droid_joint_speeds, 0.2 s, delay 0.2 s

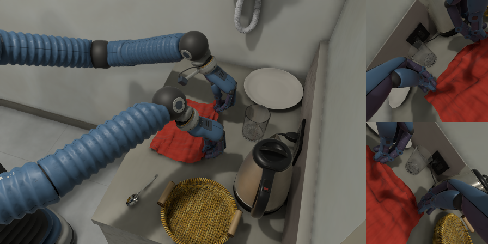R joints 97 -17 -92 55 -121 62 -125, 807 447 814, 3 1 -100, 91 42 3, 0, tips 14 33 144, 23 43 143, 6 45 142, -11 42 138. L joints 40 52 -6 97 47 -84 14, 767 617 813, 0 0 -100, -99 -11 0, 0, tips 14 -33 144, 23 -41 142, 6 -42 142, -11 -41 137. Torso joints 233. Camera 1013 -76 1613, -31 56 -77, 88 48 -1

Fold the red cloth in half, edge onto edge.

[0.12, 0.19, -0.04, 0.64, -0.19, 0.20, 0.51, 1.00, 0.000, 0.000, 0.000, 0.000, 0.000, 0.000, 0.000, 0.000, 0.000, 0.000, 0.000, 0.000, -0.40, 0.15, 0.35, 0.43, 0.12, 0.04, 0.13, 1.00, 0.000, 0.000, 0.000, 0.000, 0.000, 0.000, 0.000, 0.000, 0.000, 0.000, 0.000, 0.000, 0.000]
